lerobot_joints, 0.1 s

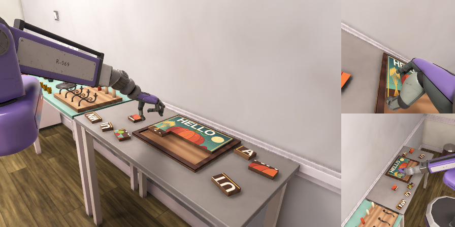R joints -42 67 48 -49 -42 75, 556 334 806, 16 -1 -99, 99 -4 16, 66, tips 15 7 122, 24 88 123, 6 88 123, -8 32 78, -18 32 70. Torso joints 692. Base. Camera 230 -632 1258, 36 84 -40, 92 -39 2
{"j1.pos": -41.8, "j2.pos": 67.1, "j3.pos": 48.4, "j4.pos": -49.3, "j5.pos": -41.8, "j6.pos": 74.9, "grip.pos": 71, "thumb_x.pos": 15.1, "thumb_y.pos": 7.1, "thumb_z.pos": 122.3, "index_x.pos": 23.7, "index_y.pos": 88.1, "index_z.pos": 123.0, "middle_x.pos": 6.1, "middle_y.pos": 88.1, "middle_z.pos": 122.7, "ring_x.pos": -8.4, "ring_y.pos": 31.6, "ring_z.pos": 78.4, "little_x.pos": -18.1, "little_y.pos": 32.0, "little_z.pos": 70.2, "t1.pos": 691.9, "forward.pos": 0.0, "left.pos": 0.0, "turn_left.pos": 0.0}

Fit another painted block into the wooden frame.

{"j1.pos": -48.4, "j2.pos": 70.2, "j3.pos": 101.8, "j4.pos": -47.4, "j5.pos": -63.2, "j6.pos": 91.2, "grip.pos": 71, "thumb_x.pos": 15.2, "thumb_y.pos": 6.7, "thumb_z.pos": 122.3, "index_x.pos": 23.6, "index_y.pos": 88.3, "index_z.pos": 123.3, "middle_x.pos": 6.1, "middle_y.pos": 87.8, "middle_z.pos": 122.6, "ring_x.pos": -8.5, "ring_y.pos": 30.9, "ring_z.pos": 77.2, "little_x.pos": -17.9, "little_y.pos": 32.2, "little_z.pos": 70.7, "t1.pos": 691.9, "forward.pos": 0.0, "left.pos": 0.1, "turn_left.pos": 0.0}
